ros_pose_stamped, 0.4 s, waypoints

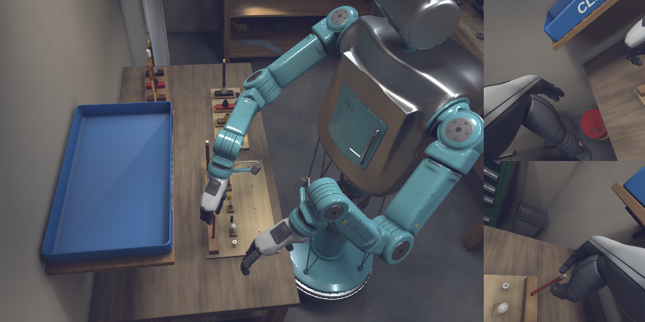R 584 30 176, 0 0 -100, 81 59 0, 12, tips 15 27 124, 15 65 125, 7 44 74. L 537 247 293, 0 0 -100, -100 0 0, 96, tips 15 12 123, 21 -106 124, 4 -106 125. Base. Camera 782 552 1104, -30 -56 -77, -90 43 4
right_pose: {position: {x: 0.5841, y: 0.0298, z: 0.1764}, orientation: {x: -0.454, y: -0.891, z: 0.001, w: 0.001}}
right_gripper: {position: 0.0124}
right_thumb: {thumb_x: 0.0154, thumb_y: 0.0272, thumb_z: 0.1241}
right_index: {index_x: 0.0151, index_y: 0.0655, index_z: 0.1253}
right_middle: {middle_x: 0.0066, middle_y: 0.0437, middle_z: 0.0740}
left_pose: {position: {x: 0.5367, y: 0.2469, z: 0.2933}, orientation: {x: 0.707, y: -0.707, z: -0.002, w: 0.000}}
left_gripper: {position: 0.0960}
left_thumb: {thumb_x: 0.0152, thumb_y: 0.0120, thumb_z: 0.1231}
left_index: {index_x: 0.0212, index_y: -0.1057, index_z: 0.1242}
left_middle: {middle_x: 0.0041, middle_y: -0.1062, middle_z: 0.1253}
base: {forward: 0.0000, left: 0.0000, turn_left: 0.000}

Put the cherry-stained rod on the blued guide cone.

right_pose: {position: {x: 0.5841, y: 0.0296, z: 0.1737}, orientation: {x: -0.451, y: -0.892, z: 0.001, w: -0.001}}
right_gripper: {position: 0.0037}
right_thumb: {thumb_x: 0.0154, thumb_y: 0.0318, thumb_z: 0.1242}
right_index: {index_x: 0.0164, index_y: 0.0576, index_z: 0.1254}
right_middle: {middle_x: 0.0065, middle_y: 0.0438, middle_z: 0.0742}
left_pose: {position: {x: 0.5366, y: 0.2469, z: 0.2931}, orientation: {x: 0.707, y: -0.707, z: 0.000, w: 0.000}}
base: {forward: 0.0007, left: 0.0006, turn_left: 0.000}
